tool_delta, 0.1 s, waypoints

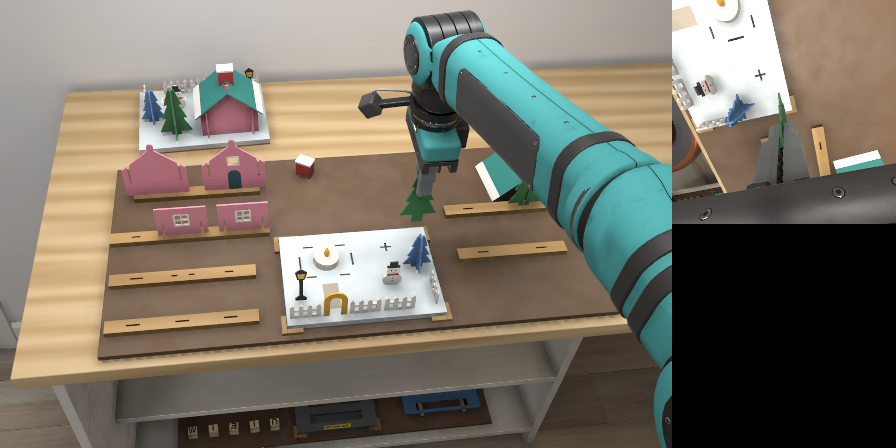R 146 718 748, 0 100 1, -13 -1 99, 2. Camera 841, 2 73 68, 100 -3 0

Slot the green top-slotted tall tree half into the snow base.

R540481506501500500498
